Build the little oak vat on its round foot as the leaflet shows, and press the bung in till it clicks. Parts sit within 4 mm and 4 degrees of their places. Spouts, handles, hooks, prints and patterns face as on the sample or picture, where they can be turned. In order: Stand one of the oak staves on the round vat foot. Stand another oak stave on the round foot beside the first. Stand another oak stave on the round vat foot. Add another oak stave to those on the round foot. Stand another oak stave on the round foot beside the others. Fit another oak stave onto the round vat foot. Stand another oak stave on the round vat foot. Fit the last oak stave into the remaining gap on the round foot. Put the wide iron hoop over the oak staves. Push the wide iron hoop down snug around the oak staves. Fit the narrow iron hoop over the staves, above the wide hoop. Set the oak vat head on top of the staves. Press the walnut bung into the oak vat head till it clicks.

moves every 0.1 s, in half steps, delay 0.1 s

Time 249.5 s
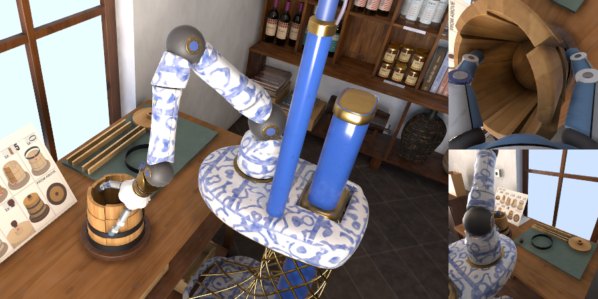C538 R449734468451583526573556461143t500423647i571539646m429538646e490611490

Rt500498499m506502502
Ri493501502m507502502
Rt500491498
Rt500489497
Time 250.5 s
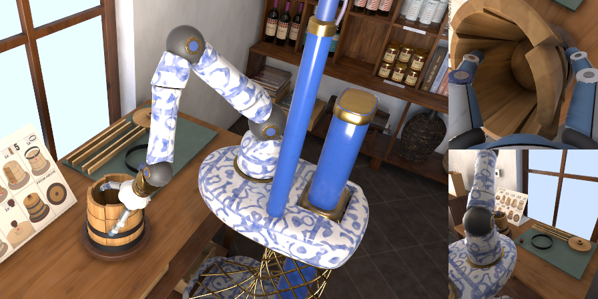C538 R449735468451584525574555461142t500423647i571537645m429536645e490612491

hold
hold
R488516509503500503500
R486520510501500503500
R484522509502500501500
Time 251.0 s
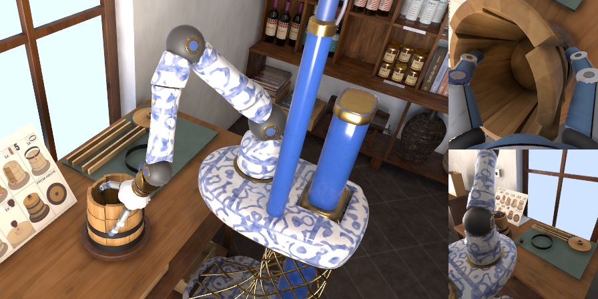C538 R449735468452584525574554460143t500422646i571537645m429536645e490611491

R484522509t500492499
R483522511502500501500t500497502
Rt500501503
Rt500499502
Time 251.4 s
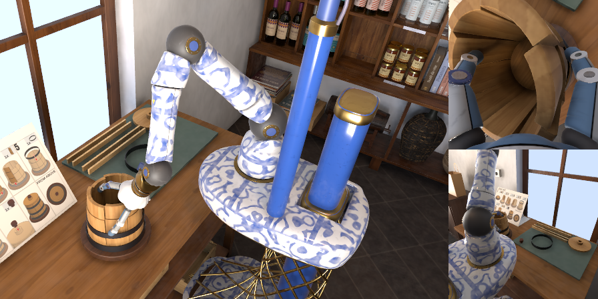C538 R449735468452584525574554460142t500423647i572536645m429536646e490612491

Rt500492498
R488522509t500493497i495501502m504502501
R492514505t500494497i492500503m507501502
R497504503504500506500t500499499i486497504m513498504
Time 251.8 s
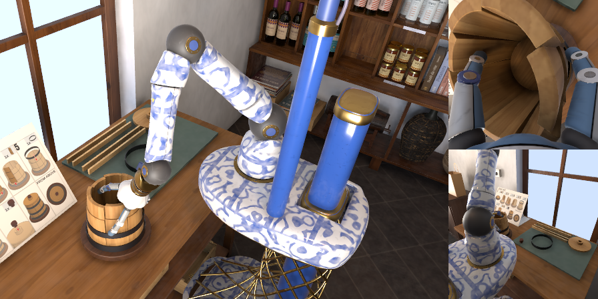C538 R449735468453585524575553460141t500425650i572537645m429536645e490612492

R504492499505500508500t500505501i480493505m519494505
R510480495505500508500t500497497i496502501m503503501
R519466490i497503501m503504501
R521452489500500500500t500495497m501504500
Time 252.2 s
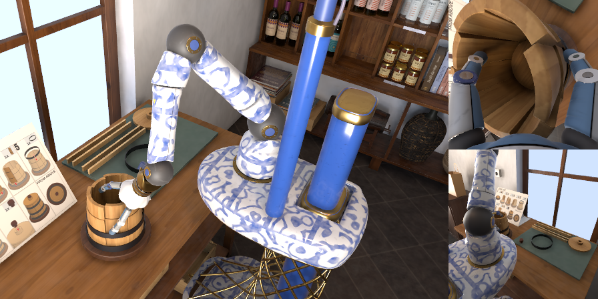C538 R450734468451584526574555461137t500427650i568537646m431536646e491610490

R512432496494502487500i501502500m499502500e551448536
R501414504488502474500i501500500m499500500e567440563
R495412519482500468500m499499500e568448576
R494420534479500465500
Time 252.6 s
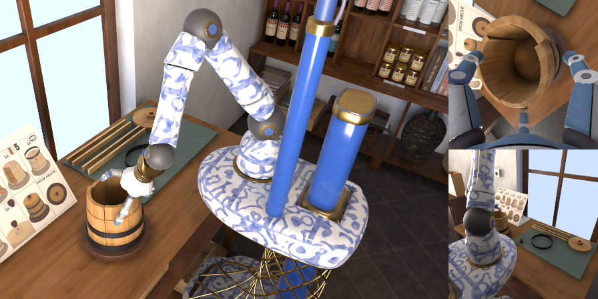C538 R453722466456586524576551459140t500422646i567540647m433540647e502600497

R496442547479500465500
R499464551483500470500
R500480534490500481500
R501492515495500492500
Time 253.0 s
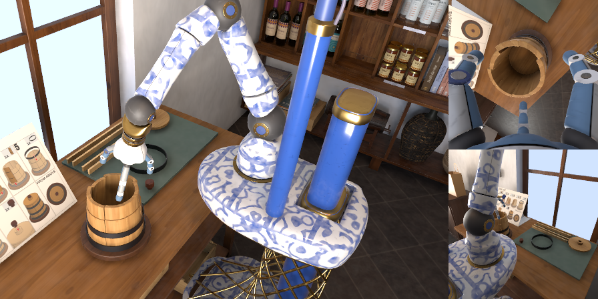C538 R453706475481598511586522454141t500422646i567539647m433539647e512595513

hold
R499500502
hold
hold
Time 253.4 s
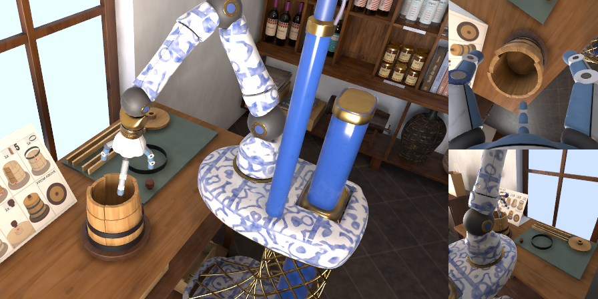C538 R453705477484598508587518453141t500422646i567539647m433539647e512595515

R496502501500518500500t500504500i498498500m502499500
R489502500499538497500t500509500i493496500m507496500
R483504500499558497500t500512500i490494500m510494500
R480504501498576499500t500510500i490494500m509494500
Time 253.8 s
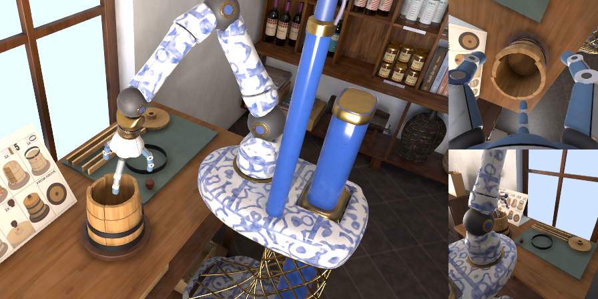C538 R452706477486599510580517442134t500426646i565538647m435538647e510596514

R477504500498588499500t500507500i491494499m509495499
R475506499498594499500t500505500i490494500m509495500
R474508501498594499500t500504500i490494500m510494500
R474506501498596499500t500505500i489494500m511494500
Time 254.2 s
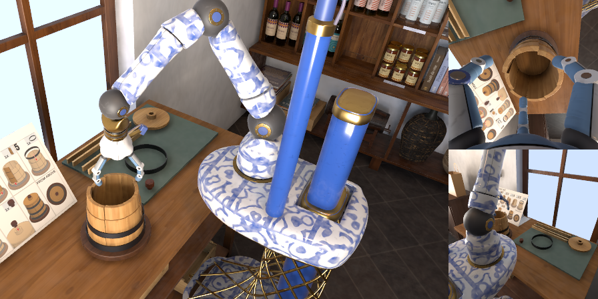C538 R447707477497599515521515403106t500438647i551530646m448530647e504599509

R474504501497598501500t500507500i489494500m510494500
R473506503497598501500t500508500i490494500m510494500
R475506504497596503500t500509500i489494500m510494500
R476506502497594503500t500509500i490494500m510494500
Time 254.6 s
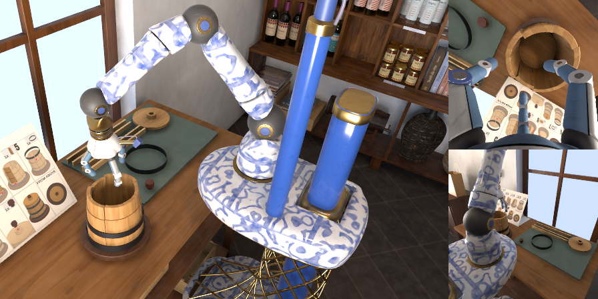C538 R442708478506599512458514410085t500444646i541523647m458524647e498603506

R476506502497596503500t500508500i490494500m510494500
R476506502499596504500t500510500i496498500m509495500
R475504504499596504500t500512500i496498500m505497500
R476504502499596504500t500512500i497498500m504498500
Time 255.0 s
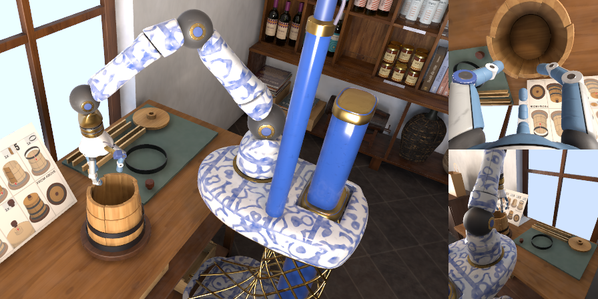C538 R436710478510599504406511469059t500456647i530517647m471517647e495606504

R478506503499590502500t500505500i499499500m501499500
R480506503499580502500t500508498i486492496m514492496
R485502501499562502500t500502500i499499500m501500500
R491500501501544503500t500506499i494497498m506497498e499500502
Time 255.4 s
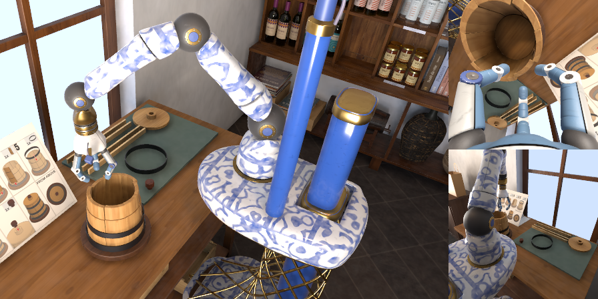C538 R432711478510600498404510526048t500465646i527515646m474515646e493607501

R495502502501524503500t500501501i505503502m494503502e501500504
R497502501499510502500m496502501
R500500500
R500498500500500500500
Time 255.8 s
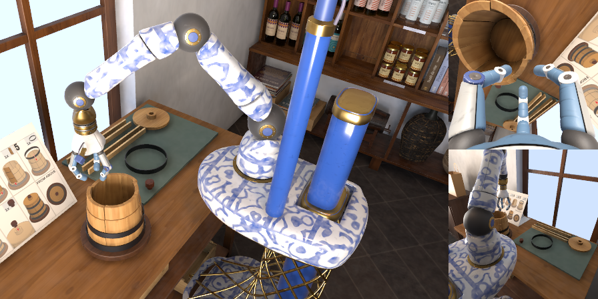C538 R430711478508600496412509546043t500469646i525514646m475514646e493608501

hold
hold
hold
R499512504t500505500i495497500m504498500
R496524505
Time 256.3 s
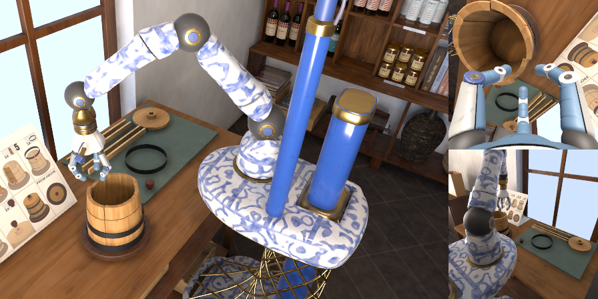C538 R430711478507600496412509546046t500469647i527515647m474515647e493608501

R494534504t500505500m504498500
R497538503t500505500i495497500m504498500
R497542503t500505500i495497500m504498500
R495544502t500505500i495497500m504497500
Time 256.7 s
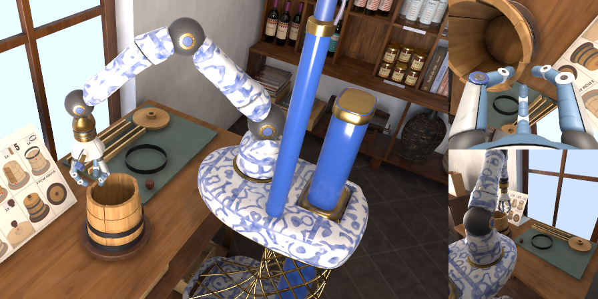C538 R429719479508600496412509546034t500475647i521512647m478513647e490611502

R492542504t500499500i495497500m504497500
R494540504t500499500i495497500m504497500
R497534503i495497500m504498500
R497528501i495497500m505498500
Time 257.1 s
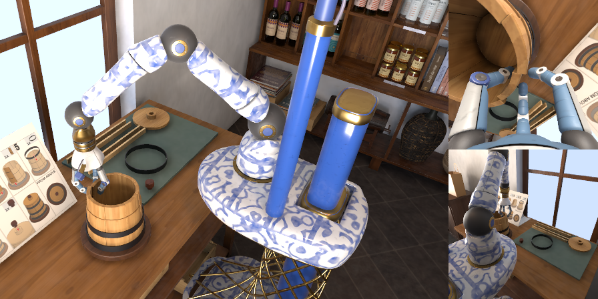C538 R428728480508600496412509547025t500476647i515509647m483510647e485616501

R498526499i495497500m505498500
R500524500i495497500m505497500
R499522502i494497500m505497500
R499522502i494497499m505497500
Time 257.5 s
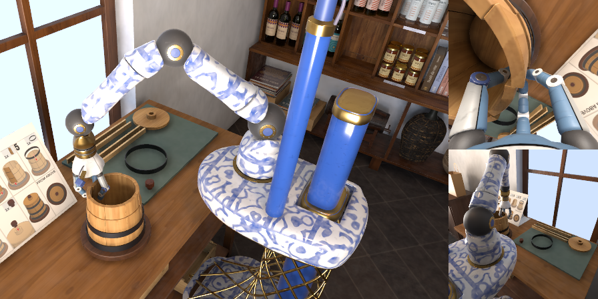C538 R428734480508600496412509546017t500476647i510506647m488507647e483619501

R500522500i495497499m505497500
R500522500m505497500
R500522500i498498500m505497500
R500520500t500504499i495497497m505497497
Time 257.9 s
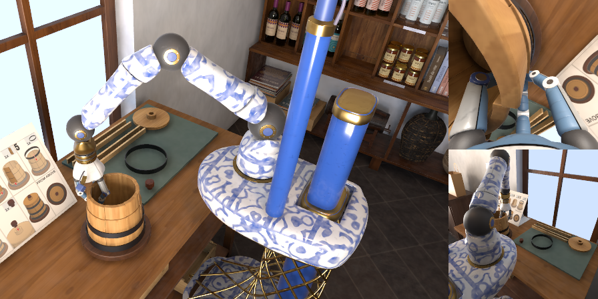C538 R427738480508600496412509547010t500476647i506503647m492504647e481622501

R503526499t500508497i491496494m509496494
R503532497t500511496i486494492m512495492
R505536498
R507536498i488495494
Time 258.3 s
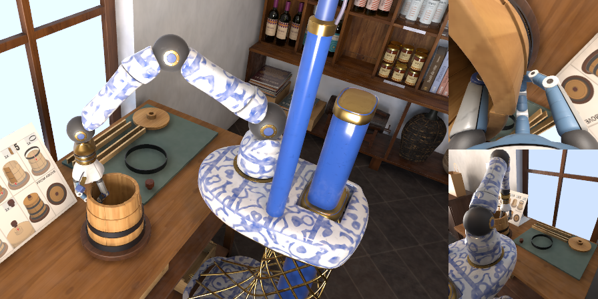C538 R427739480506600496412507547006t500478646i504501644m493501644e480622501

R507536498
hold
R510536497
hold
R510534497t500507497i491497496m509498496
R510524497t500502499i497499499m503499499
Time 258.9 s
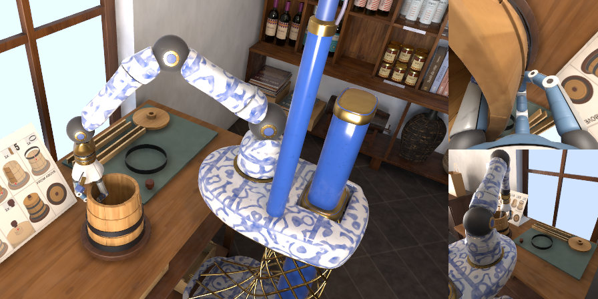C538 R426739480506600496412507547006t500478646i504500644m493500644e480623501

R510510497t500499500i501500500m500500501
R510500497t500499500i501500500m499500500
R507490498t500498500i502500500m498500500
R505472498t500497500i502500500m497500500
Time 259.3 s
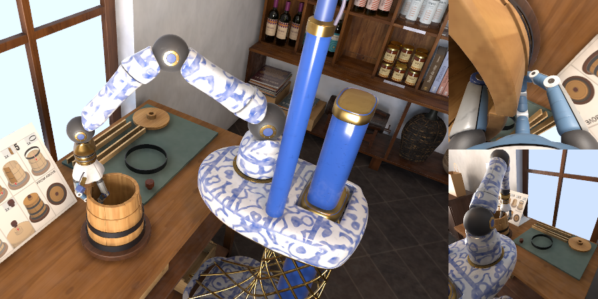C538 R427739480507600496412508546008t500477646i505501644m493501644e481622501

R505452498t500493500i507503500m493503500
R505430498t500489500i520512501m483512501
R505410498t500485500i527517501m478516501
R505400498t500483500i524515502m479515502
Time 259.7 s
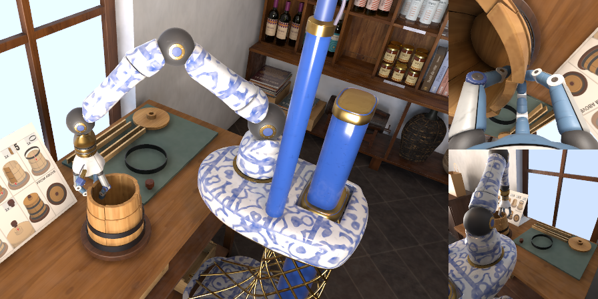C538 R428732479507600496412508547017t500472646i509504644m488503644e485616501

R508404496t500482500i519512501m482512501
R516428485502500501500t500482500i516510501m484510501
R526454469503500503500t500481500i516510500m483510500
R542476449504500506500t500481500i517510500m483510500
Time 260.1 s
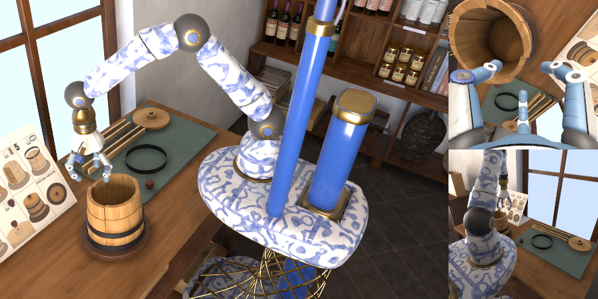C538 R430710478507600496412508547076t500449646i538522646m463521646e494607501

R554490439504500508500t500483500i517510500m483510500
R550496444504500508500t500482500i517509500m483510500
R537498456t500486500i515508500m485509500
R522498476501500503500
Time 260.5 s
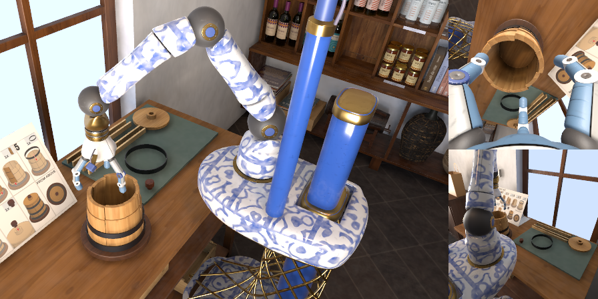C538 R440707467501600499412501547122t500427647i558533647m442533647e502600495

R510500489
Rt500501500i501501500
Rt500504500
hold
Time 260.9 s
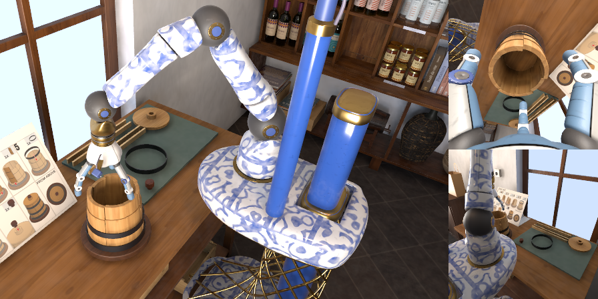C538 R443706463499600500412500547143t500418647i568539647m432539647e504599493

hold
R502500501499482496500
R504500501498460493500
R505500504498446493500
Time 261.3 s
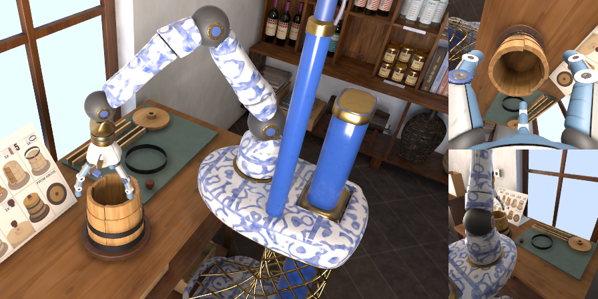C538 R443706463501600500409501542140t500422647i568539647m432539647e504599494

R506502502497438490500
R508502501500430487500
R508502501501418485500
R510502502503414486500
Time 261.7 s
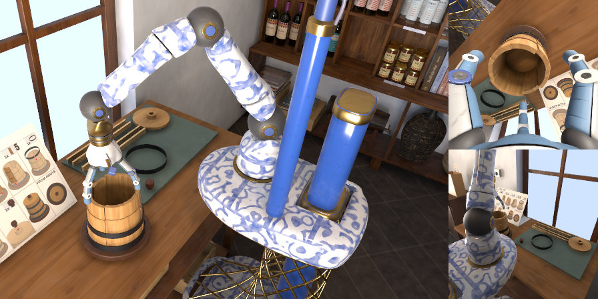C538 R445707464508600501400508497140t500422647i568539647m432539647e500601496

R508502503505412487500e476518506
R510502502509410488500e478518501
R511502500510412489500
R513502498512414490500
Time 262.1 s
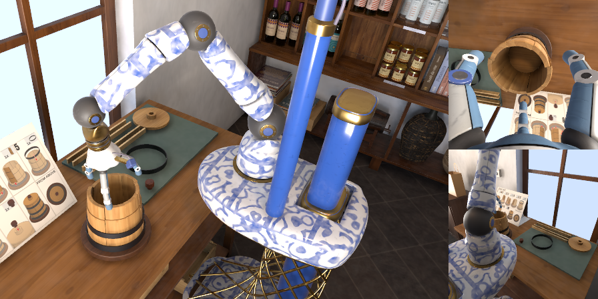C538 R447707464514598512425518437140t500422647i568539647m432539647e496605498

R511502500514412492500
R511502500515412495500
R513502500516412497500
R515502501515412501500
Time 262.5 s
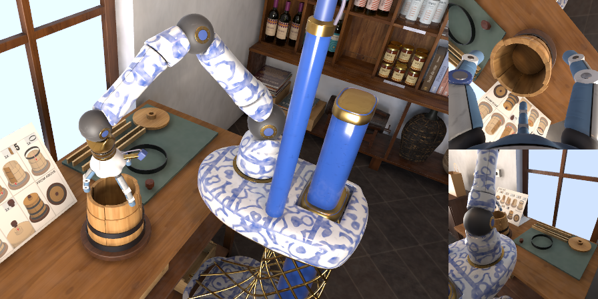C538 R449707465508596527473528408140t500422647i567539647m432539647e496605495

R515500501514412503500
R516500502513414505500
R516502504512416507500
R514502503511426506500
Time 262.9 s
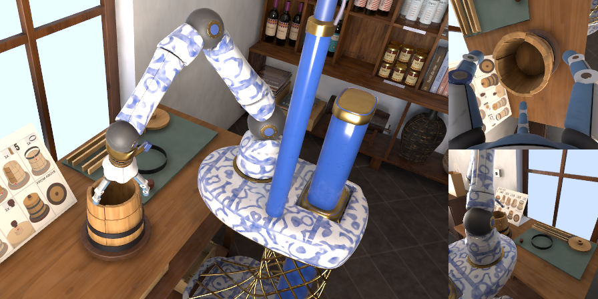C538 R451708465485592535534538414140t500422647i567539647m432539647e502600494

R509500503508440507500
R508500503504450506500
R508500503504458506500
R506500502503474503500
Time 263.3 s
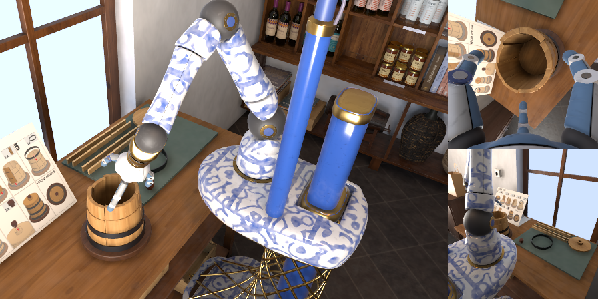C538 R453708466463589528570546446140t500422647i567539647m432539647e511595496

hold
R499500502500498500500
hold
hold
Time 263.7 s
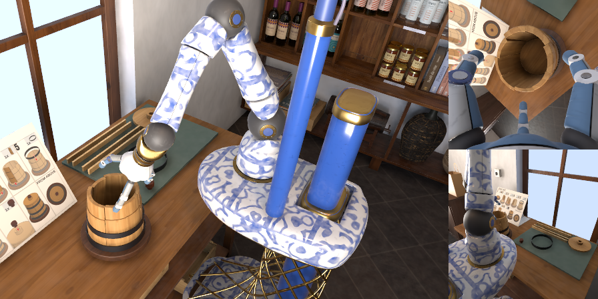C538 R453708466457587523577549459140t500422647i567539647m432539647e513593496

hold
R500516500499500502500
R500534500501500503500
R500552500502500505500e454528485
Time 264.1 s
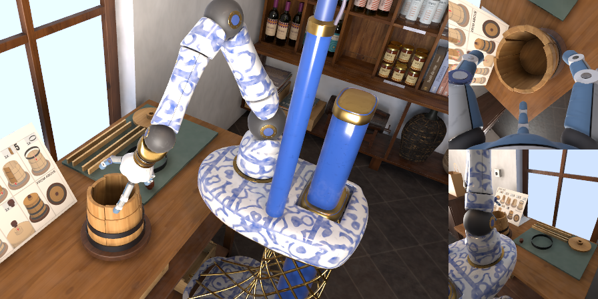C538 R453711466457587523577549459140t500422647i567539647m432539647e512594496

R501564498504500508500
R503568499504500508500
R500566500504500506500
R497552503
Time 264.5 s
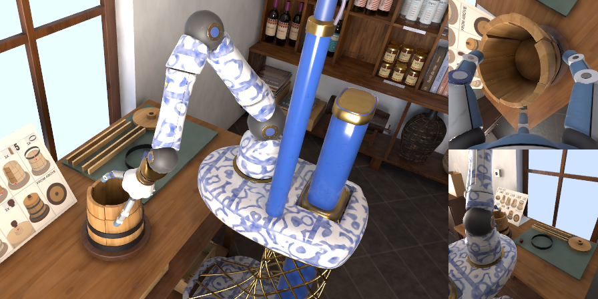C538 R453724466453584525574554460140t500422647i567539647m432539647e501601491

R494536506501500503500
R489520507
R484508509498500499500
hold
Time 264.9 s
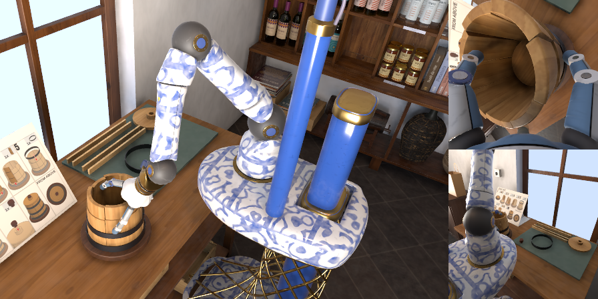C538 R452731467451583526573555461140t500422647i567539647m432539647e494608488

hold
hold
Rt500491498
R499500502
hold
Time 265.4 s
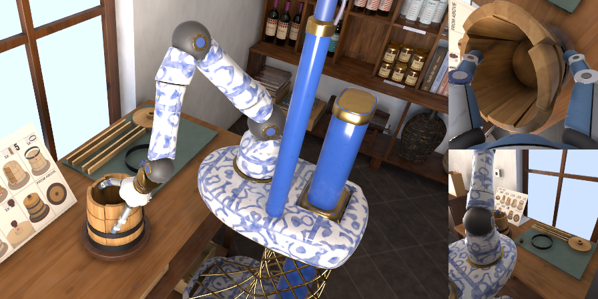C538 R450731468452584525574554460142t500420646i568539647m432540647e494608489

Rt500494497
Rt500494496
Rt500492495
Rt500495497
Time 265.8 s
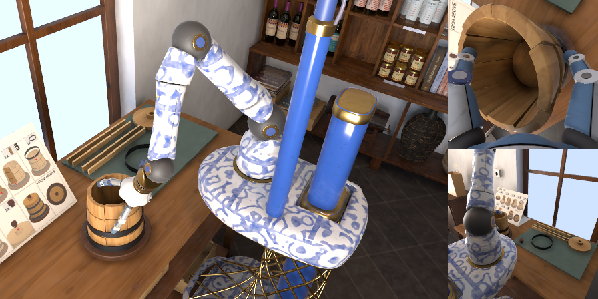C538 R450731468452584525574554460143t500412644i568539647m432539647e494608489

Rt500502501
Rt500509505
Rt500516507
Rt500517507
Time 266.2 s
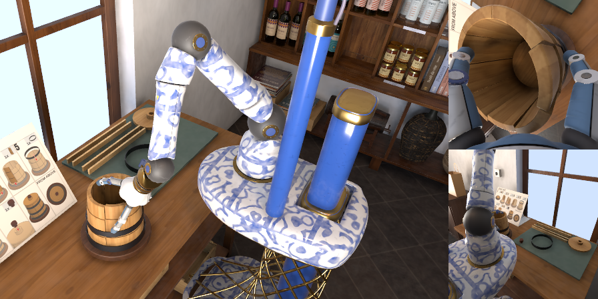C538 R450731468452584525574555460143t500412643i568539647m432539647e494608489

Rt500514505
Rt500495499
R501500498t500488496
R506500496t500486494
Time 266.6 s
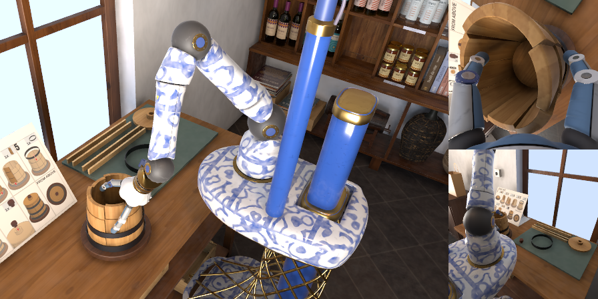C538 R450731468452584525574555460136t500429650i568539647m432539647e494608489

R511502493t500492496
R513502494
R510502495
hold
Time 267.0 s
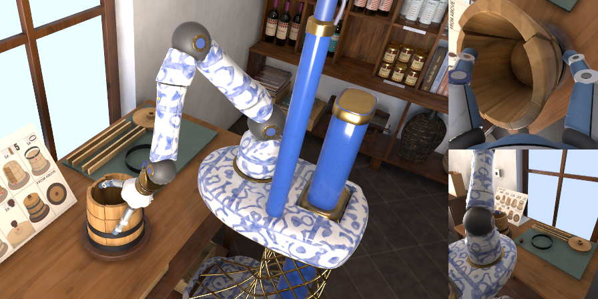C538 R452732467452584525574555460143t500414645i568539647m432539647e494608488

hold
hold
R494500504
R489500507
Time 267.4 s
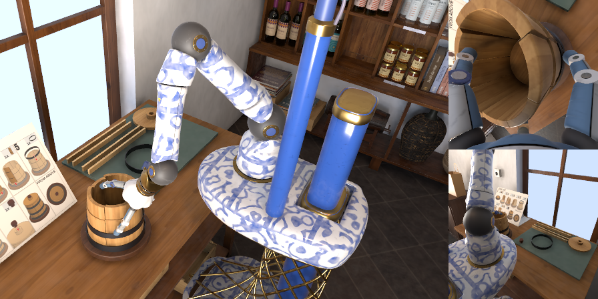C538 R453732466452584525574555460143t500413644i568539647m432539647e494608488

R489500507499500497500
R489500507
R492500505499500497500
R492502504499500497500t500499500
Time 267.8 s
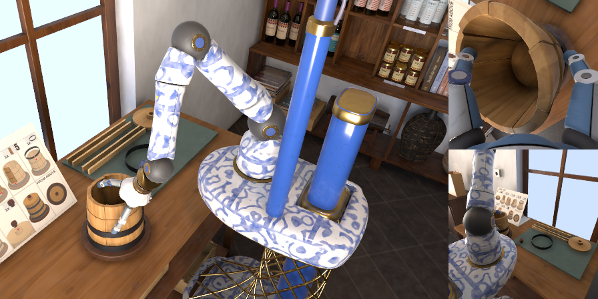C538 R451732467453584525574554460143t500414644i568539647m432539647e494608489

hold
hold
Rt500500499
hold
hold
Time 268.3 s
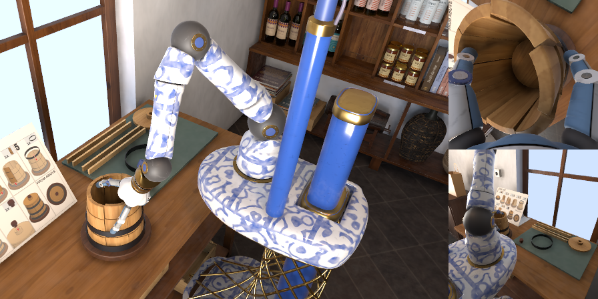C538 R450732468454585525575553460143t500414644i568539646m432540646e493608490

R497506501t500502501
R497512503t500506503
R494514504t500509504
R492516505t500509504
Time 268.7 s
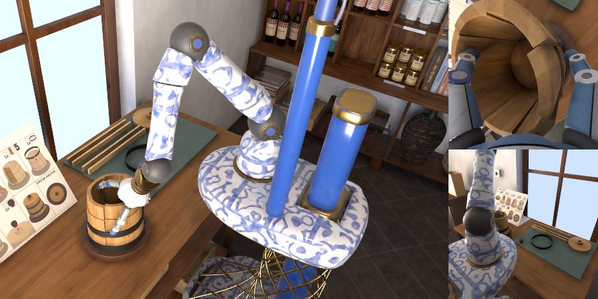C538 R450733468454585525575553460143t500417645i569539646m431539646e493609490

R492516505t500505502m502499501
R491516507t500499499i497499501m503499501
R491518507t500489496i495499502m504500501
R489520507t500485494i497500501m503500501
